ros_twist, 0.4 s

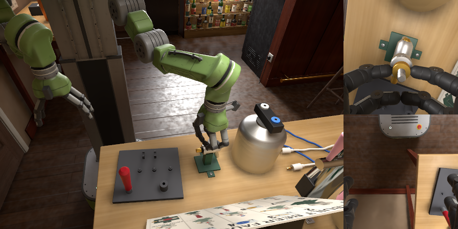R 343 -40 197, 0 0 -100, 0 100 0, 126, tips 18 -74 147, 18 74 147, -18 74 147, -18 -74 147. L 477 390 125, 0 0 -100, 97 24 0, 21, tips 18 18 131, 18 -18 131, -18 -7 126, -18 8 127. Base. Camera 888 189 644, -73 15 -67, 20 98 0

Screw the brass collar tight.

right_twist: {linear: {x: 0.000, y: 0.000, z: 0.000}, angular: {x: 0.00, y: 0.00, z: 0.00}}
right_gripper: {position: 0.126}
right_thumb: {thumb_x: 0.000, thumb_y: 0.000, thumb_z: 0.000}
right_index: {index_x: 0.000, index_y: 0.000, index_z: 0.000}
right_middle: {middle_x: 0.000, middle_y: 0.000, middle_z: 0.000}
right_ring: {ring_x: 0.000, ring_y: 0.000, ring_z: 0.000}
left_twist: {linear: {x: 0.027, y: 0.021, z: -0.001}, angular: {x: 0.00, y: 0.01, z: 1.83}}
left_gripper: {position: 0.035}
left_thumb: {thumb_x: 0.003, thumb_y: 0.016, thumb_z: 0.000}
left_index: {index_x: 0.000, index_y: -0.018, index_z: 0.000}
left_middle: {middle_x: 0.000, middle_y: -0.034, middle_z: 0.008}
left_ring: {ring_x: 0.000, ring_y: 0.031, ring_z: 0.008}
cmd_vel: {linear: {x: 0.000, y: 0.000}, angular: {z: 0.000}}
